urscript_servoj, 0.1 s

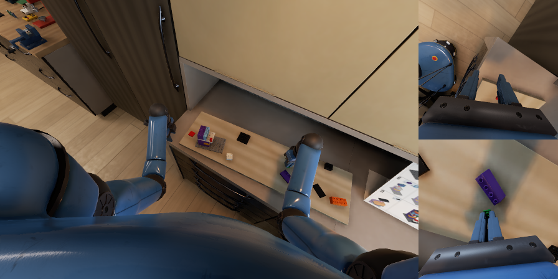R joints 12 13 88 0 -101 -31, 506 -304 805, 0 0 -100, -33 94 0, 8. L joints 16 13 91 2 -100 -106, 517 332 823, 8 -2 -100, 100 0 8, 41. Torso joints 686. Base. Camera 96 15 1596, 50 12 -86, 23 -97 0
servoj([0.2046, 0.2217, 1.5412, -0.0001, -1.7599, -0.5397]) # right
rq_move(232) # right
servoj([0.2802, 0.2327, 1.5820, 0.0403, -1.7438, -1.8455]) # left
rq_move(143) # left
set_torso([0.686])
set_base([0.000, 0.000, 0.0000])

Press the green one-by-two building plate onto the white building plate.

servoj([0.0920, 0.2252, 1.5623, 0.0003, -1.7856, -0.3840]) # right
rq_move(254) # right
servoj([0.2803, 0.2332, 1.5810, 0.0405, -1.7435, -1.8456]) # left
set_base([0.000, 0.000, -0.0002])
